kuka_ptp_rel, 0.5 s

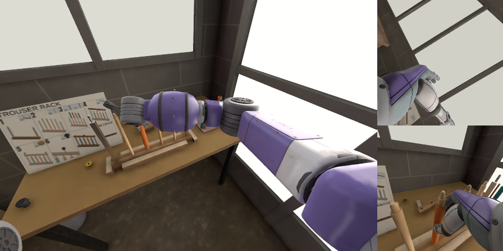R joints 100 23 -81 92 31 -87 120, 638 -41 196, 32 30 -90, 71 -71 2, 17, tips 15 30 125, 24 63 126, 6 62 125, -10 43 57. L joints 79 14 7 128 19 -86 96, 563 216 589, 75 -65 9, -65 -76 0, 96, tips 15 12 123, 21 -106 124, 4 -106 125, -13 -107 122. Torso joints 427. Base. Head -27 40. Camera 164 -38 558, 68 -34 -65, -45 -89 0

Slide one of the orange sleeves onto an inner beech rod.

R: PTP_REL {A1 -2.30, A2 -0.15, A3 -0.66, A4 -1.10, A5 -2.19, A6 1.86, A7 0.70}
R: GRIP(2.6)
